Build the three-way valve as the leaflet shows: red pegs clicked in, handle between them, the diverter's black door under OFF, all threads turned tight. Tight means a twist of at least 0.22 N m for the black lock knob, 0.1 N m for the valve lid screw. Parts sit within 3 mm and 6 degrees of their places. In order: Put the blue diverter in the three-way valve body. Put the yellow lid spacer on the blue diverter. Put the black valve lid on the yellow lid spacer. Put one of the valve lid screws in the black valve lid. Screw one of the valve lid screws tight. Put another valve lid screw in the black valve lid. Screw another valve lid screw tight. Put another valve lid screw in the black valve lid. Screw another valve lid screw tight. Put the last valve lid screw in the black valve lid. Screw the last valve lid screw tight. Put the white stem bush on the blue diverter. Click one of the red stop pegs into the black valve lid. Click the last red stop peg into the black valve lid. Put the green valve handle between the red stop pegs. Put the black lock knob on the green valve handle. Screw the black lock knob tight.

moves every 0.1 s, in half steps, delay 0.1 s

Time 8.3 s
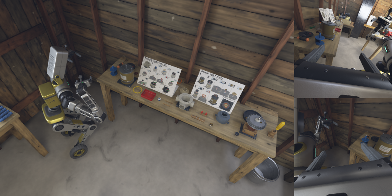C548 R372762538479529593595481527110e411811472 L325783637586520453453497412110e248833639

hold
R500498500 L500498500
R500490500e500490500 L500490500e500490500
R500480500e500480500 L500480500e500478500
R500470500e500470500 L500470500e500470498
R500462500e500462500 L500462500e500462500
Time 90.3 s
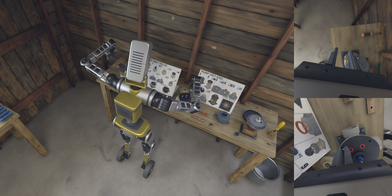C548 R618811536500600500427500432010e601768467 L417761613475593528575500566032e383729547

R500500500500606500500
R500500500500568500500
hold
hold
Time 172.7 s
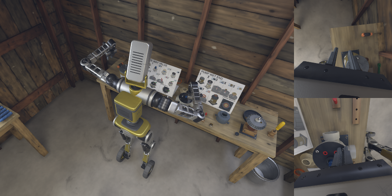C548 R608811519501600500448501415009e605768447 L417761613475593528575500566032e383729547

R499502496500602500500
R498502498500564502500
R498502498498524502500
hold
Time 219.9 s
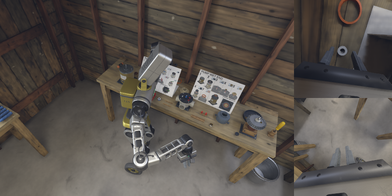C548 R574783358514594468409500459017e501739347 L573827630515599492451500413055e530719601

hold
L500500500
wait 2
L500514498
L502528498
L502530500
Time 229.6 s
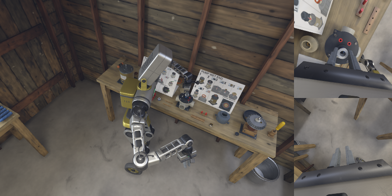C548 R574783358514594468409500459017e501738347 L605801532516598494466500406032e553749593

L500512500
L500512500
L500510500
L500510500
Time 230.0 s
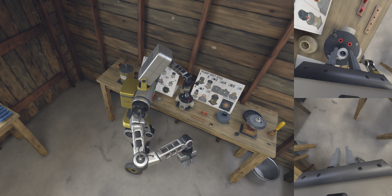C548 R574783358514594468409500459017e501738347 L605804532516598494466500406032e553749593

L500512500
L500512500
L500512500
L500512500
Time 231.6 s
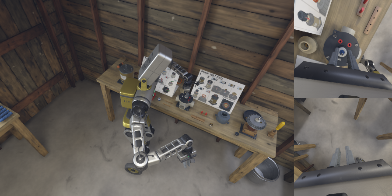C548 R574783358514594468409500459017e501738347 L609801530518598493465499406026e557753590

L592494432496510489500
L597512427496510487500
L597528427494510487500
L588550435494510487500
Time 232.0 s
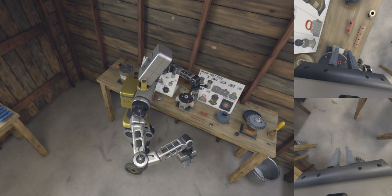C548 R574783358514594468409500459017e501738347 L628801515524596488458499409026e571762574

L573570447494510487500
L549576465496508489500
L524572482496506491500
L507556495497504493500
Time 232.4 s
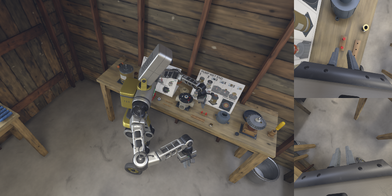C548 R574783358514594468409500459017e501738347 L642815505530594483452499412026e574769565

L500540500
L500522500
hold
hold
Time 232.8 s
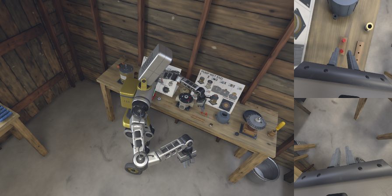C548 R574783358514594468409500459017e501738347 L642823504532593481451499413026e572771564

hold
hold
L500514502
L499528504
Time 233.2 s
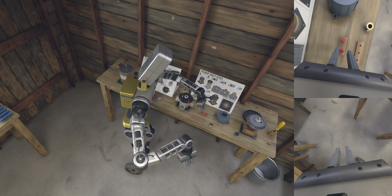C548 R574783358514594468409500459017e501738347 L642824504532593481451499413026e572771564

L500534502
L500534500
L498528500
L500518500
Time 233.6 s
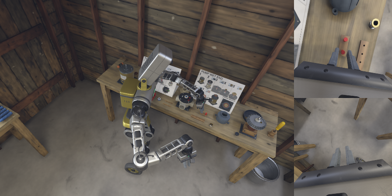C548 R574783358514594468409500459017e501738347 L642831505532593481451499413026e571773563

L500508500
L500504500
hold
hold
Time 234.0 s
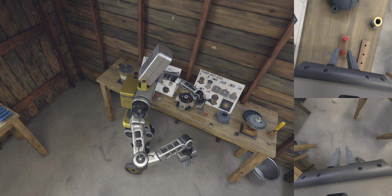C548 R574783358514594468409500459017e501738347 L642832505532593481451499413026e571774563

L500500500502500500474
hold
hold
hold
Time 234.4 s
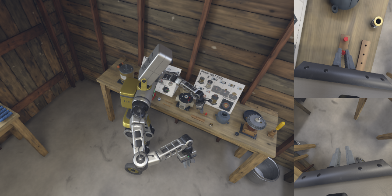C548 R574783358514594468409500459017e501738347 L642832505532593482451500413011e571774563

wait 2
L500480502
L497458504500498500500
L492434511500488500500
L480420519500478500500
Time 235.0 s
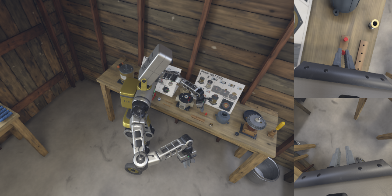C548 R574783358514594468409500459017e501738347 L641823506533593483454500411011e572771565

L462418538500472500500
L447422553500468500500
L435432565500466502500
L425444571500466502500
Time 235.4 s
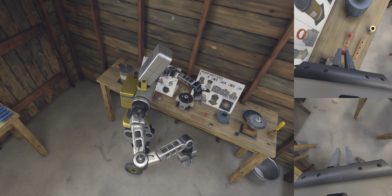C548 R574783358514594468409500459017e501738347 L631806516536593491476500403011e566764577

L423460575500466502500
L425474571500468502500
L441500556500476502500
L463524536500484502500
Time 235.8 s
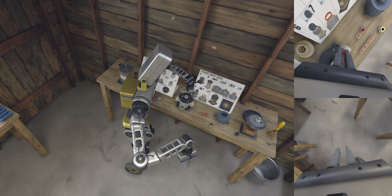C548 R574783358514594468409500459017e501738347 L616801531538593499498500400011e554754591

L483532517500492502500
L493526505
L500516502
L500506500
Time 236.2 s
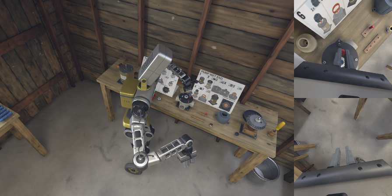C548 R574783358514594468409500459017e501738347 L614806533537593500501499400011e552753592

hold
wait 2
L502502498502498500500
L502504498
L502506498
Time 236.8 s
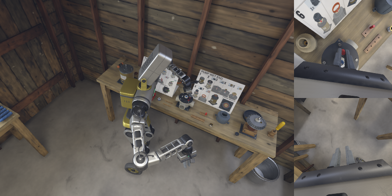C548 R574783358514594468409500459017e501738347 L614806533537593501502500400011e553754592

L500510500
L500514500
L500518500
L500518500
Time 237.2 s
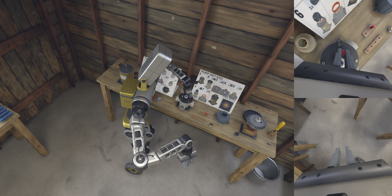C548 R574783358514594468409500459017e501738347 L614807533537593501502500400011e552755591

L500518500
hold
hold
L500506500
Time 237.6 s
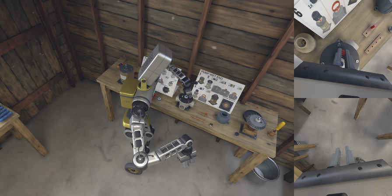C548 R574783358514594468409500459017e501738347 L614809533537593501502500400011e552755591

L500502500
hold
L500500500
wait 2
L500500500500500500510
L500500500500500500508
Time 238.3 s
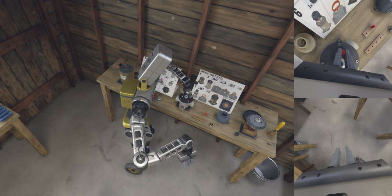C548 R574783358514594468409500459017e501738347 L614808533537593501502500400021e553755591

hold
hold
L500490500
L500474500500502500500
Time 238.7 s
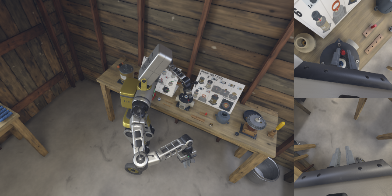C548 R574783358514594468409500459017e501738347 L614808533537593501502500400019e553755591

L512456492500504500507
L529448475500508500500e535506478
L551456455500510500500
L571478438500512498500
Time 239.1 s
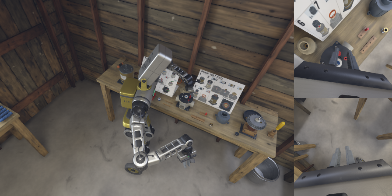C548 R574783358514594468409500459017e501739347 L620798528537593499497500400026e559757587

L582502430500514498500
L585518428500514498500
L582532430500514498500
L578544431500514498500
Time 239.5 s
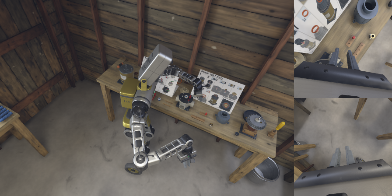C548 R574783358514594468409500459017e501739347 L638801512537593496486501401026e573765570

L571556438498514498500
L560568450498514498500
L541570467498512498500
L521562484
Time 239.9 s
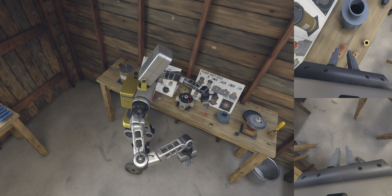C548 R574783358514594468409500459017e501739347 L650814501536593491476500403026e579769556

L507550495500502498500
L500538500500502498500
L500522500
L500510500
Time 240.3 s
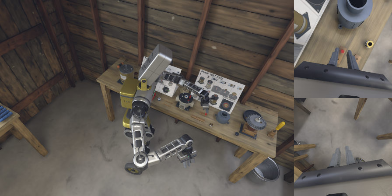C548 R574783358514594468409500459017e501739347 L651822500537592491475500403026e578771554

hold
hold
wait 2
L500514500
L498526500
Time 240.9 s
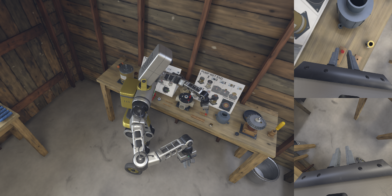C548 R574783358514594468409500459017e501739347 L651823500537592491475500403026e577772554

L498534500
L500532500
L500526500
L500518500
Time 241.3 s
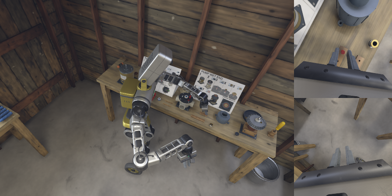C548 R574783358514594468409500459017e501739347 L651830500537592491475500403026e577774553

L500510500
hold
hold
L500500500498500500474
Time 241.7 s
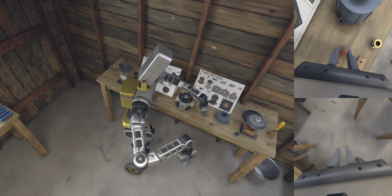C548 R574783358514594468409500459017e501739347 L651832500537592491475500403026e576774552

hold
hold
hold
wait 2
L500480500
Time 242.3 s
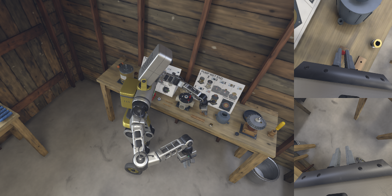C548 R574783358514594468409500459017e501739347 L651832500537592490475500403011e576775553

L498456500500502500500
L493432503500506500500
L486416508500510500500
L468406518500514500500
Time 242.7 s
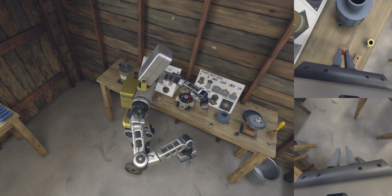C548 R574783358514594468409500459017e501739347 L650818501538592488471500404011e577770557

L448410529502518502500
L429422540500518502500
L418438548500518502500
L408458554500518502500
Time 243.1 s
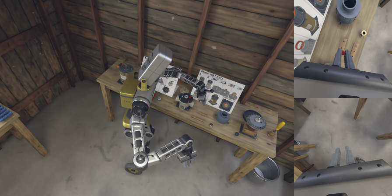C548 R574783358514594468409500459017e501739347 L635801509536592484459500409011e571763573

L404472557500516502500
L402490557500516502500
L406506554500516502500
L431526540500514502500
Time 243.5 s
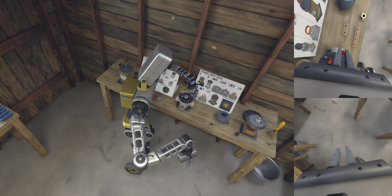C548 R574783358514594468409500459017e501739347 L615798521533592480448500415011e555752591

L457538522500510502500
L480538510
L495530505
L500516502
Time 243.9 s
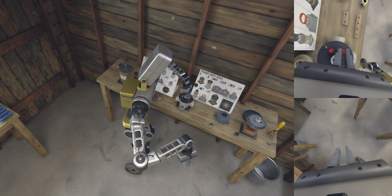C548 R574783358514594468409500459017e501739347 L609805524532592478444499417011e550748595

hold
hold
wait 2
L502502500500500498500
L502506500
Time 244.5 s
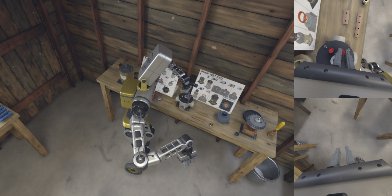C548 R574783358514594468409500459017e501739347 L609806524532592478444500417011e550748595

L500510500
L500510500
L500514500
L500516500
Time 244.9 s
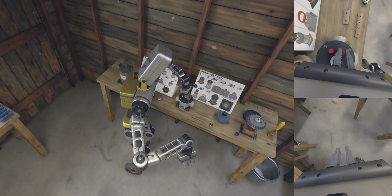C548 R574783358514594468409500459017e501739347 L609807524533592478444500417011e550749595

L500518500
L502518500
hold
hold
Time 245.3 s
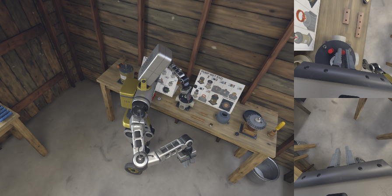C548 R574783358514594468409500459017e501739347 L609808525533592478444500417011e550749595

L500506500
L500502500
L500500498
hold
hold
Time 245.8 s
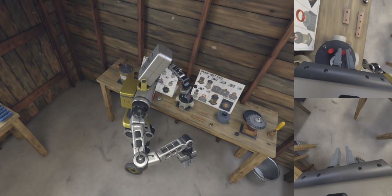C548 R574783358514594468409500459017e501739347 L609808524532592479444500417011e550749595

L500500500500500500510
L500500500500500500508
hold
hold
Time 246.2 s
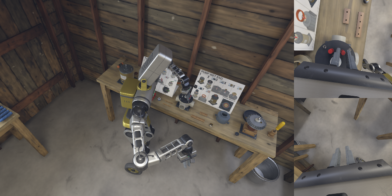C548 R574783358514594468409500459017e501739347 L609808524532592479444500417019e550749595

L500490500
L500472500
L499450504502496502500
L493430513505492507500
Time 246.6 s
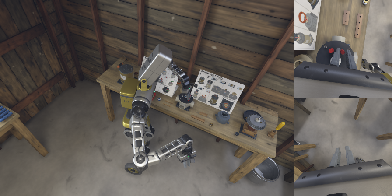C548 R574783358514594468409500459017e501739347 L609802525532592479445500416019e550747595

L484418530508488512500
L476414550508486514500
L469422569507486516500
L460434582509486516500
